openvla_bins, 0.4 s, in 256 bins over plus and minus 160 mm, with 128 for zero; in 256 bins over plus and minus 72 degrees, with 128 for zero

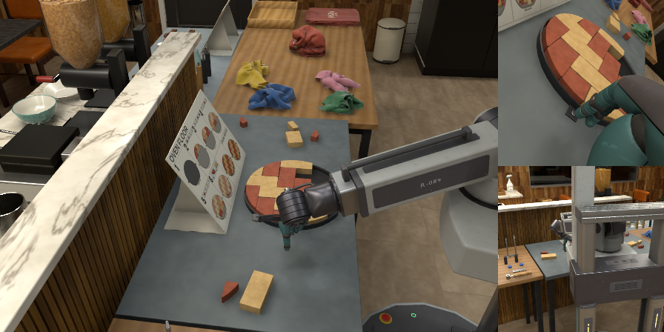R 106 191 1213, 3 81 59, 13 -59 80, 65, tips 14 8 122, 24 88 123, 6 88 123, -9 31 78, -18 32 70. Base. Camera 1745, -2 -81 -59

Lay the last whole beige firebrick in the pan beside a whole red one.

95 161 85 127 80 93 179 128 128 128 128 128 128 128 128 128 128 128 128 128 128 128 128 128 128
